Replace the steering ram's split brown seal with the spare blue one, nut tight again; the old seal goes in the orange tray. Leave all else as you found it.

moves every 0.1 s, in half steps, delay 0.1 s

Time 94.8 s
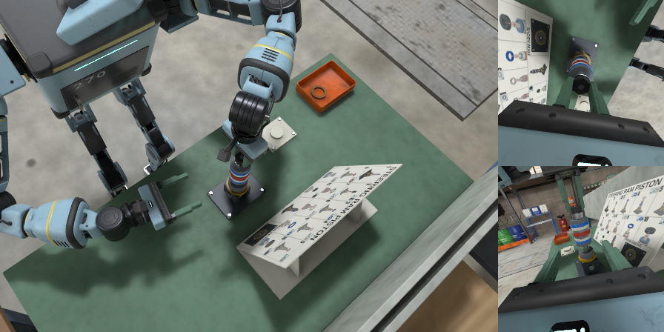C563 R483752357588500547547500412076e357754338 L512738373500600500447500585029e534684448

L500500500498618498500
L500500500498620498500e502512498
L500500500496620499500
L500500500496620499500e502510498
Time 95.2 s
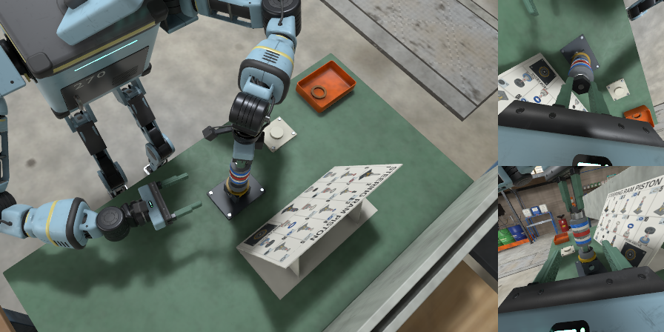C563 R483752357588500547547500412076e357754338 L512738373500600501531499595029e534687447

L500500500496620499500
L500500498496620499500e503506505
L500500498496622499500
L500500498496622499500
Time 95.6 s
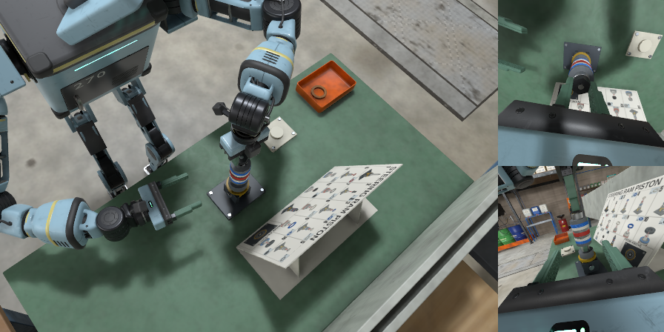C563 R483752358588500547547500412076e357754338 L512738373500600501593499536029e534688447

L500500500496622499500e504510503
L500500500496622499500
L500500500498620500500
L500500500498620500500e502508500
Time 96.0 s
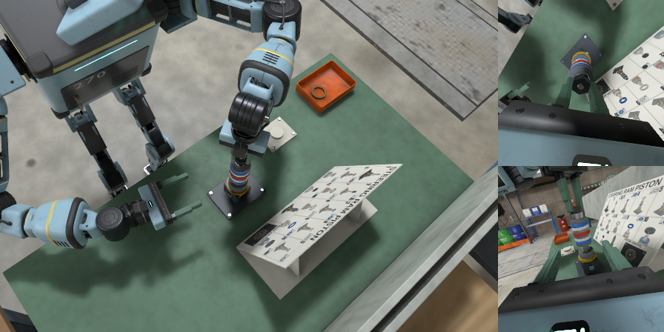C563 R483752357588500547547500412076e357754338 L512738373500600501586500449029e535691446

L500500500498620500500
L500500500498620500500e502506502
L500500500496620501500
L498500500496618501500
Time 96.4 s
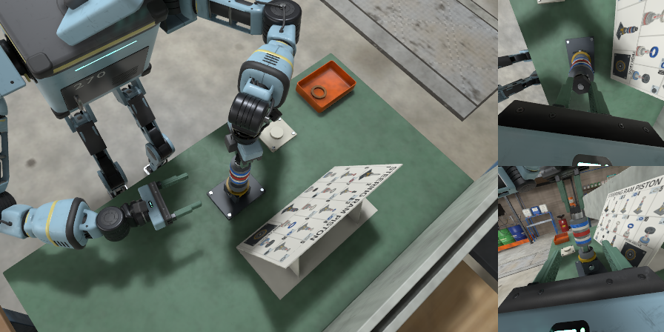C563 R483752357588500547547500412076e357754338 L512738373500600501515501401029e535692446

L500500500496616499500e502506500
L500500500496616499500
L500500500496614499500
L500500500496610499500e502502502
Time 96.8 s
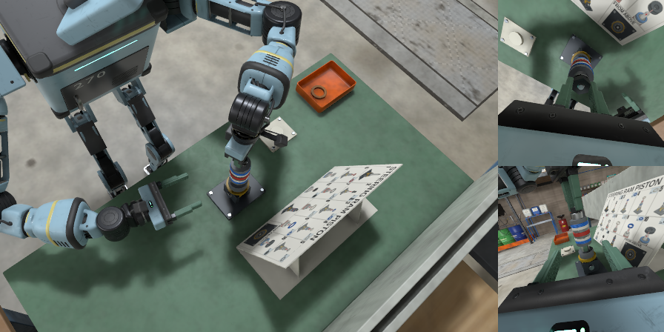C563 R483752357588500547547500412076e357754338 L512738373500600501434501424029e535694446

L500500500498598502500
L500500500498562502500
hold
hold
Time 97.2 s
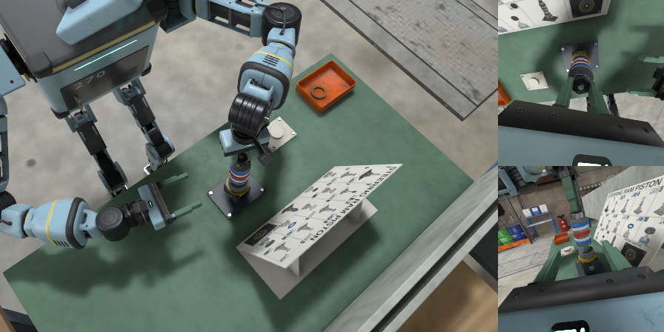C563 R483752357588500547547500412076e357754338 L512738373500600501404501472029e535694446

hold
L500500500498500502512
hold
hold
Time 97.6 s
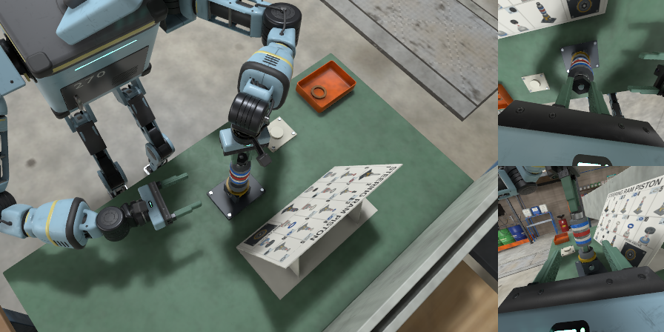C563 R483752357588500547547500412076e357754338 L512738373500600500404500473041e535695446

hold
L500500500500476500500
L500500500502436500500
L498500500502406500500e500492502
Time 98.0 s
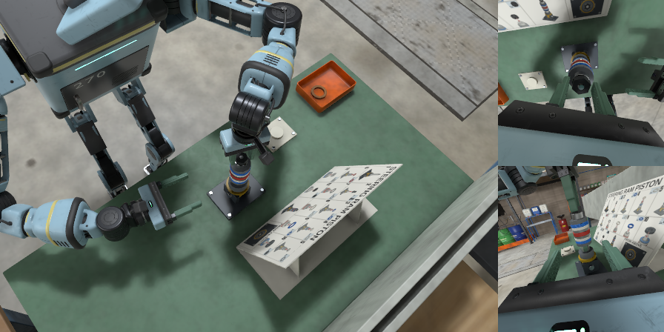C563 R483752358588500547547500412076e357754338 L512738373500600500412500452041e535695446

L498500500500392500500
L500498500500386500500
L500500500502384502500e500492502
L500500500502384502500
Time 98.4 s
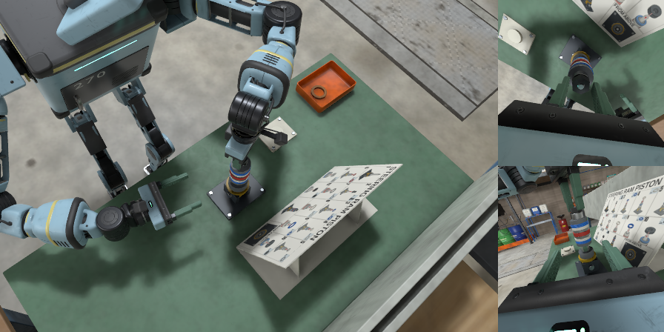C563 R483752358588500547547500412076e357754338 L512738373500600500475500403041e535693446

L500500500502382500500
L500500500502382500500e499488504
L500500500502380500500
L500498500500380500500
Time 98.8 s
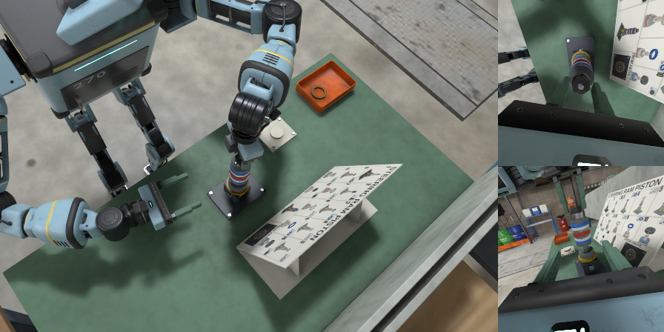C563 R483752357588500547547500412076e357754338 L512738373500600500559500419041e535691447

L500500500500378502500
L500500500502378502500e500492502
L500500500502380502500
L498500500502380500500e498486502
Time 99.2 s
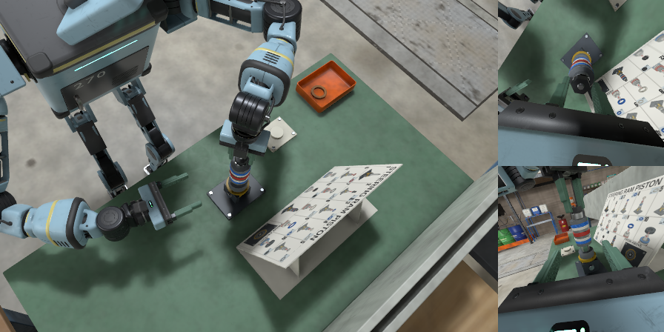C563 R483752358588500547547500412076e357754338 L512738373500600500600500495041e535690447

L500500500502380500500
L500500500502378502500
L500500500502378502500e498486502
L500500500502380500500
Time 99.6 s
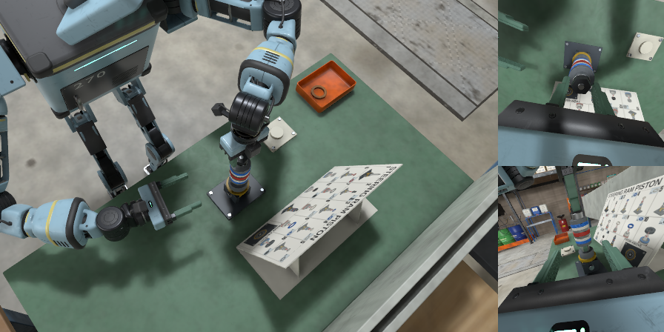C563 R483752357588500547547500412076e357754338 L512738373500600500566500575041e534687447

L500498500500380500500
L500500500500378500500e498490500
L500500500502380502500
L500500500502382502500e498488502
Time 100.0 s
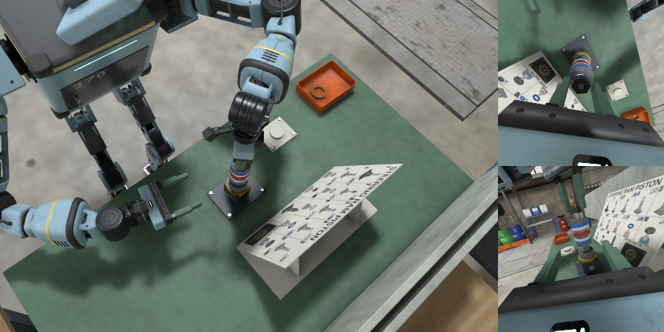C563 R483752358588500547547500412076e357754338 L512738373500600500483500598041e534685447

L500500500500390500500
L500500500500412500500
L500500500500452500500
L500500500500484500500
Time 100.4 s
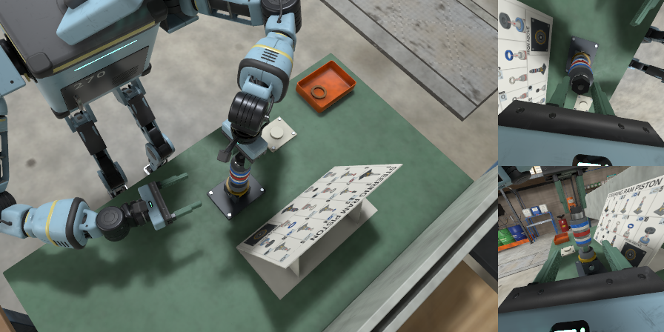C563 R483752357588500547547500412076e357754338 L512738373500600500429500570041e534683448

L500500500
hold
L500500500500502500460
hold
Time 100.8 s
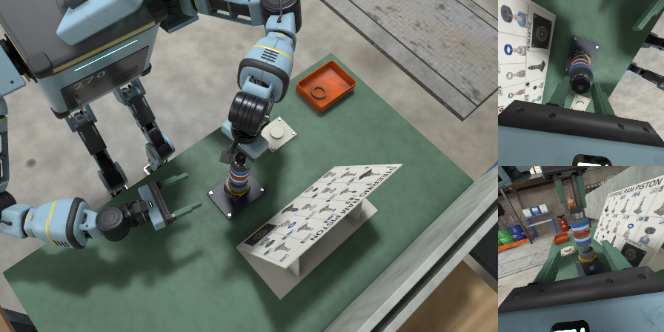C563 R483752357588500547547500412076e357754338 L512738373500600500428500569036e534683448

hold
hold
L500500500500516500500e498496498
L500500500500556500500
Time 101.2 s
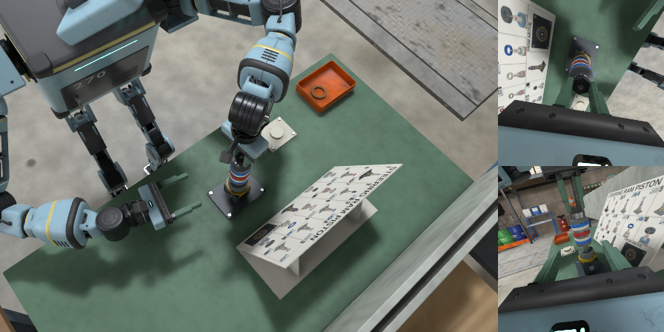C563 R483752358588500547547500412076e357754338 L512738373500600500431500573029e533683448

L500500500500590500500
L500500500498604500500e502510498
L500500500498606500500
L500500500498608500500
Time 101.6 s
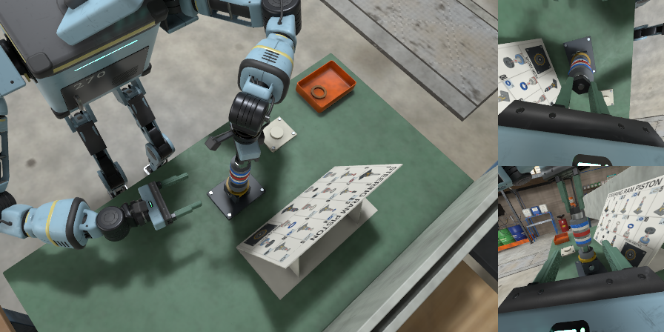C563 R483752357588500547547500412076e357754338 L512738373500600501496499600029e534685447

L500500500498608500500e502508500
L500500498496606499500
L500500498496606499500
L500500498496606499500e504510503
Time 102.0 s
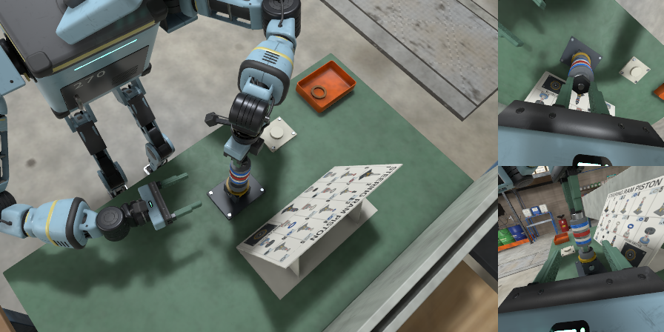C563 R483752358588500547547500412076e357754339 L512738373500600501568499573029e534688447

L500500498496608499500
L500500498496608499500
L500500498496606499500e502506500
L500500498496606501500
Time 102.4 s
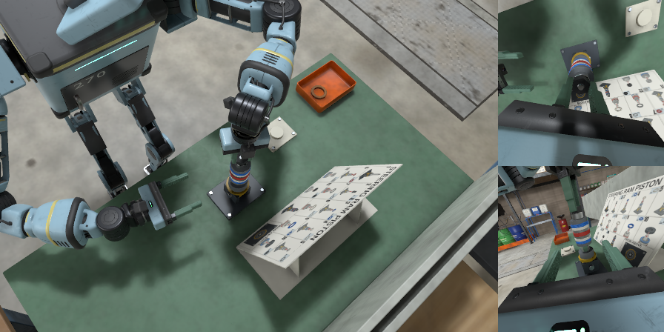C563 R483752358588500547547500412076e357754338 L512738373500600501600500503029e534689447

L500500498496606501500
L498500498496606499500e502508500
L498500498498608500500
L498500498498608500500e502506502
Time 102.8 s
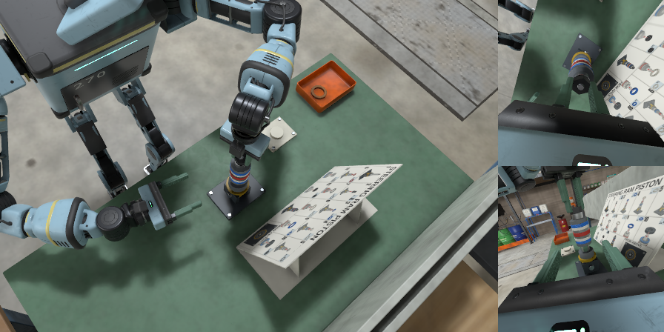C563 R483752358588500547547500412076e357754338 L512738373500600501573501431029e535691446

L498498498496608499500
L498498500496608499500e502502502
L498498500496608499500
L498498500496608499500
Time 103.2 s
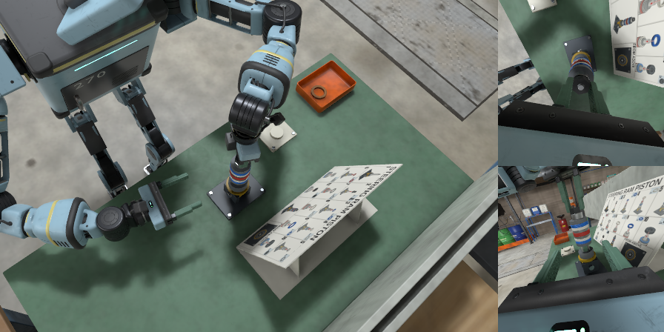C563 R484752357588500547547500412076e357754338 L512738373500600501502501400029e535692446

L498498500496596501500
L498498500498572502500e502500502
L498498500498550502500
L498498500498540502500
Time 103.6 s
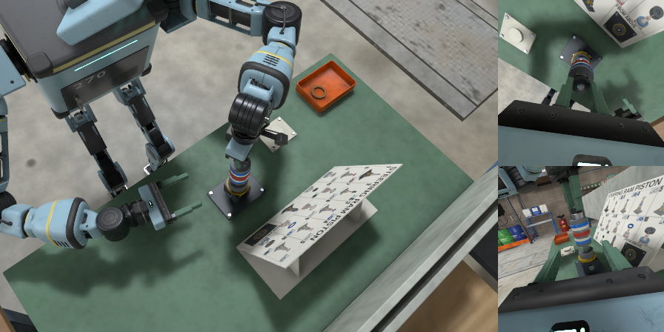C563 R483752358588500547547500412076e357754338 L512738373500600501450501414029e535693446

L498498500498534502500
L498498500498526502500
L498498500498518502500
L498498500498516502500
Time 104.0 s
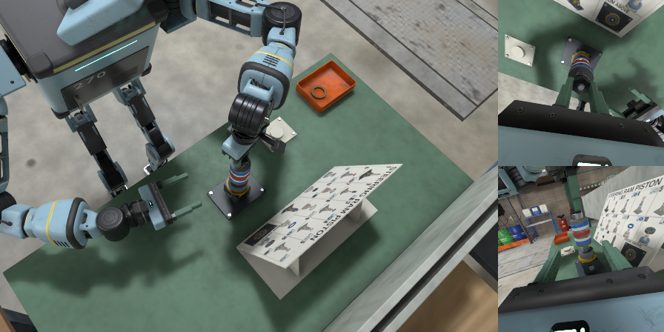C563 R483752357588500547547500412076e357754338 L512738373500600501435501424029e535694446

L498498502498516502500
L500500500500496500500
hold
hold
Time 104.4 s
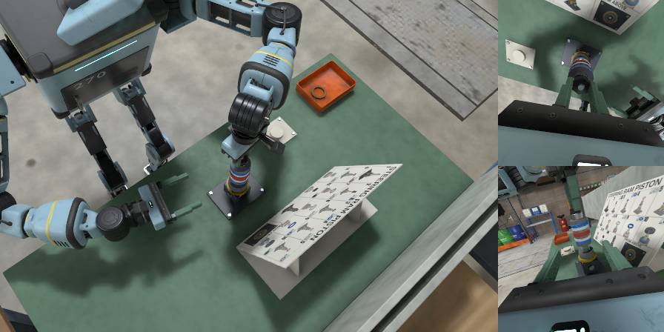C563 R483752358588500547547500412076e357754338 L512738373500600501433501426029e535694446

hold
hold
L500500500500496500540
hold
hold
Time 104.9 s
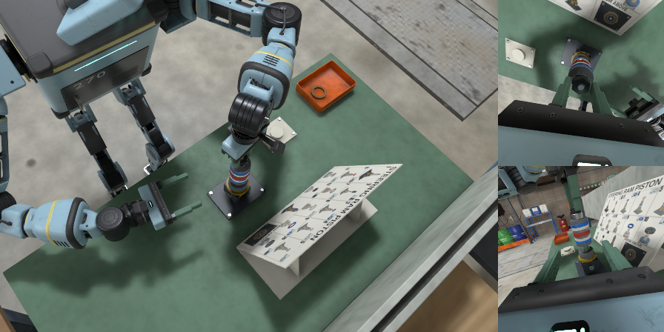C563 R483752357588500547547500412076e357754338 L512738373500600501434501425050e535694446

hold
hold
hold
L500492500
L500472500
